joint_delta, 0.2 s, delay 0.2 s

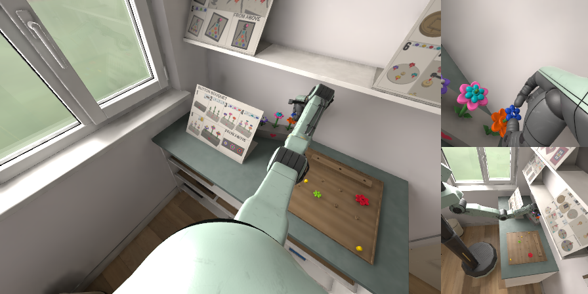R joints 34 60 49 14 -69 -20, 811 -413 988, 9 -2 -100, 97 -24 10, 14, tips 21 33 129, 23 78 131, 8 54 75, -13 51 67. Torso joints 583. Base. Camera 107 -1 1559, 64 0 -77, 0 -100 0

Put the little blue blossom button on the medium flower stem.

R499506468500512492486t500505497i501494497m500499501r500499501
